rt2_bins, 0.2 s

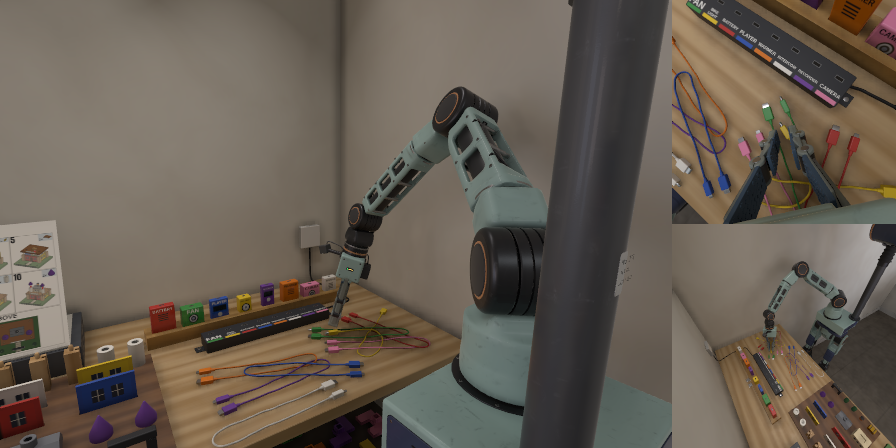R 572 -114 52, 15 23 -96, 74 -67 -5, 18. Camera -192 448 518, 78 -58 -22, -59 -80 0

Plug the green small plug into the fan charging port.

0 128 127 132 137 141 77 203
